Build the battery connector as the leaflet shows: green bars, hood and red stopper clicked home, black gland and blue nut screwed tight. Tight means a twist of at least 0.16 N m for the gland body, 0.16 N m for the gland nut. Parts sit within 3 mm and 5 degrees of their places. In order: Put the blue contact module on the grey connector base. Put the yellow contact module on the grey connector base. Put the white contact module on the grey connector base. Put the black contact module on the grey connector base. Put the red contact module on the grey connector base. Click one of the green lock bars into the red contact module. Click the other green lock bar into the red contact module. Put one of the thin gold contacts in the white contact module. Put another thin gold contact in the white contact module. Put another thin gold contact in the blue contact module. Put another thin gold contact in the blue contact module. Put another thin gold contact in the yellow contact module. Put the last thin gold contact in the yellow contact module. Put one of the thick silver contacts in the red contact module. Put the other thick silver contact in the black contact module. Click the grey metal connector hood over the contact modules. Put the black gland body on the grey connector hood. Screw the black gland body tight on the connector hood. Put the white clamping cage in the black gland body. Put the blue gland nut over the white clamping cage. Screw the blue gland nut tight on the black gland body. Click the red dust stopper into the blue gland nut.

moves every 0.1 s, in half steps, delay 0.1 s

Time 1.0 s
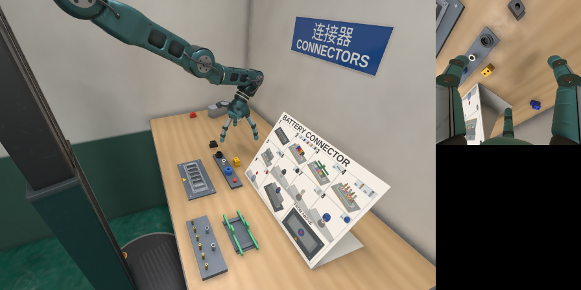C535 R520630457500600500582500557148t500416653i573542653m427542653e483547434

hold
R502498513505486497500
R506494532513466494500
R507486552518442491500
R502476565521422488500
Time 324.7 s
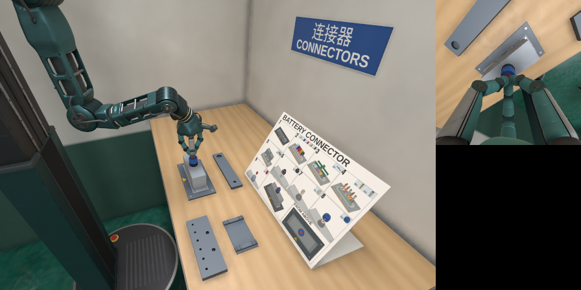C535 R473626418499600500424499435000t500493652i508504653m493504653e395579407

hold
R500496500t500513493i484491489m518490488
Ri483490489m519489488
hold
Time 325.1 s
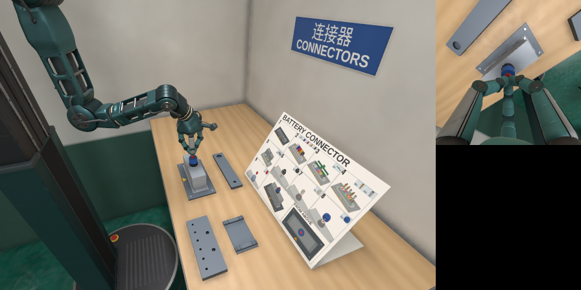C535 R473625418500600500424500435000t500494652i506504652m494503653e395579407

R500494500t500510494i487492491m515491490
R500484500t500496498i500500496m501499495
R500474500t500481500i515509500m485509499
R498468501t500476501i520512501m479512500
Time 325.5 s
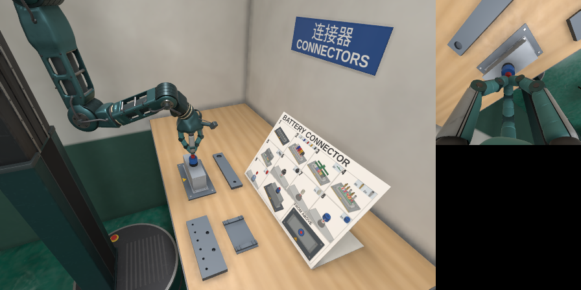C535 R473623418500600500424500435000t500491651i507504651m493504652e396579407

R493464499t500481501
R488460497i510506501
R479456497
R471458496
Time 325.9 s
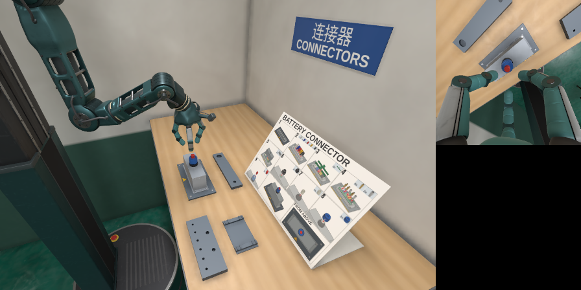C535 R472615417500600500424500435044t500469652i526515653m474515653e396579407

R464462495
R462468494
R457474494
R455480493
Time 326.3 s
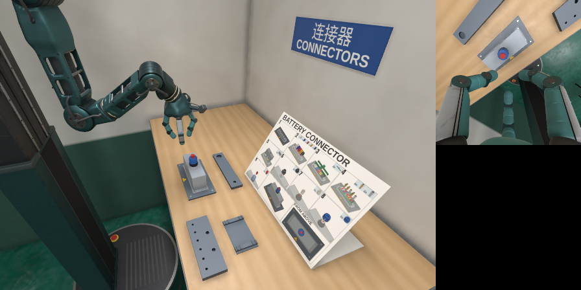C535 R464607416500600500424500435045t500469652i527515653m473516653e393579407

R457488494
R471494496
R483500497
hold
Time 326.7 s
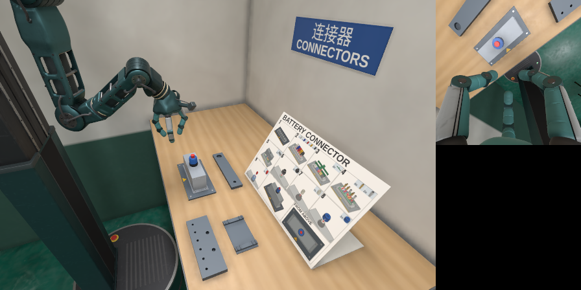C535 R457604415500600500424500435045t500469652i527515653m473516653e386579407

hold
hold
hold
hold
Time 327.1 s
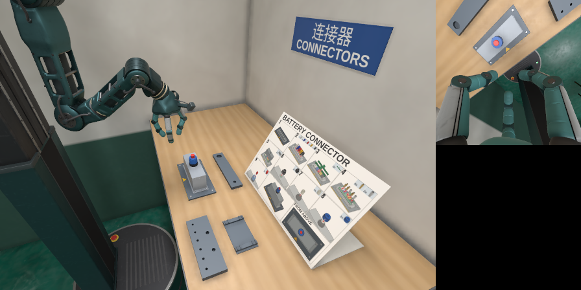C535 R456605415500600500424500435045t500469652i527515653m473516653e385579407

hold
hold
hold
hold
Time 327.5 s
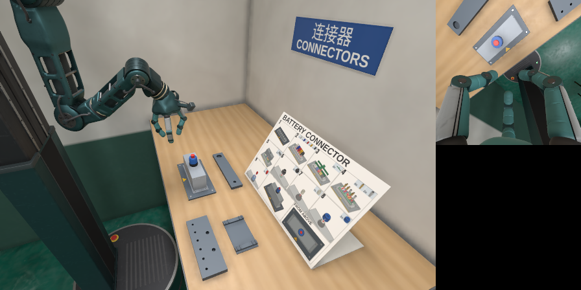C535 R456605415500600500424500435045t500469652i527515653m473516653e385579407

hold
hold
